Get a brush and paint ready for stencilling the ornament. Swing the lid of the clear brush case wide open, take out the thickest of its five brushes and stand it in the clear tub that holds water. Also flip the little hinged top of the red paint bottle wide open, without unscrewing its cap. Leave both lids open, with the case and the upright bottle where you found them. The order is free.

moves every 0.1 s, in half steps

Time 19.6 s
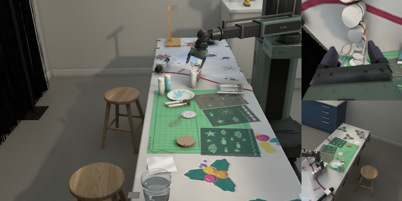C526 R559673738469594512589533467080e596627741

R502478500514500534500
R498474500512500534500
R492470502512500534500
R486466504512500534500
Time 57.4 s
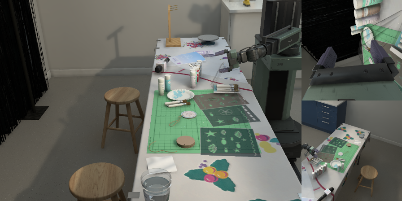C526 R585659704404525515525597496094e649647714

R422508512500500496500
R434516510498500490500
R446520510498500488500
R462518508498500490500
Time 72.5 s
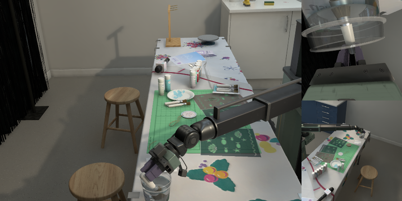C526 R486673471424547454552499414020e544650506

hold
hold
hold
hold
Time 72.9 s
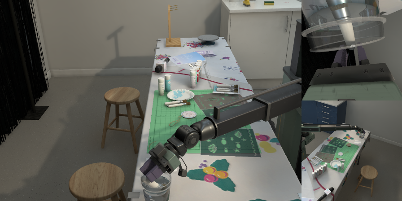C526 R486673471424547454552499414030e544650506

R504502502500500500511
R512502508
R524498514500500502540
R540492524498500506540
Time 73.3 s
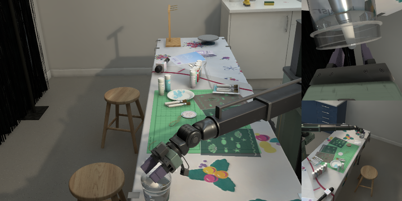C526 R489673473424546454552500414055e547650508

R556484532494500510540
R568470540490500516500
R574458544486500522500
R572450544484500528500
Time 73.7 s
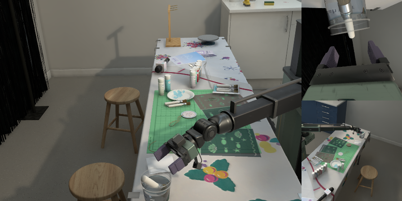C526 R501668480420537452552500414081e564650517

R566448540484500528500
R554456532486500522500
R536470522490500516500
R516484510
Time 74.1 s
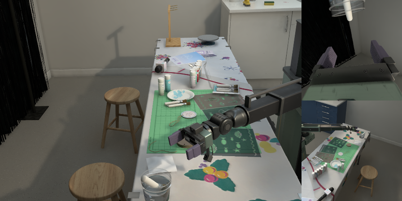C526 R515658488415515449552500414094e578650526

R504494502498500504500
hold
hold
hold
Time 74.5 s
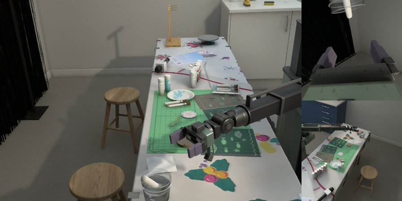C526 R515657489415514449552500414094e578650526

hold
hold
hold
hold
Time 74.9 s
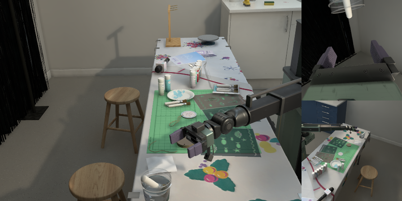C526 R515657489415514449552500414094e578650526

hold
hold
hold
hold
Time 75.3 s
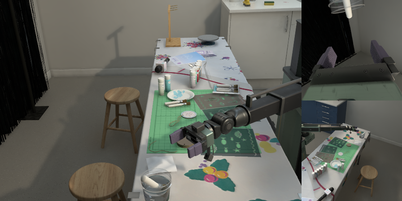C526 R515657489415514449552500414094e578650526

done
